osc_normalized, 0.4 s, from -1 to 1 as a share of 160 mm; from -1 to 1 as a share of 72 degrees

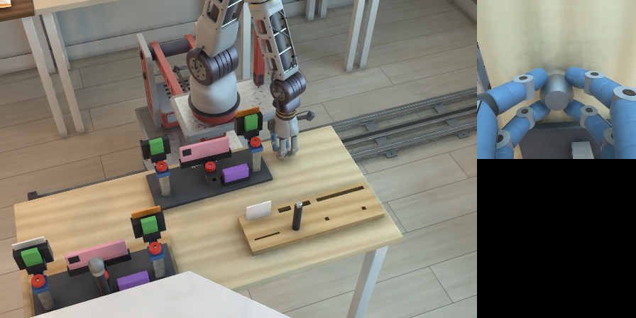R 605 127 34, 1 0 -100, 100 -6 1, 15, tips 18 -15 146, 18 16 147, -18 15 147, -18 -14 147. Base. Camera 1684 -419 1311, -63 23 -74, 35 94 0

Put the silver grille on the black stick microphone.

[0.000, 0.000, 0.000, 0.000, 0.000, 0.000, 1.00, 0.001, 0.064, -0.032, 0.000, -0.098, -0.046, 0.000, -0.098, -0.052, 0.000, 0.099, -0.052, 0.000, 0.000, 0.000]
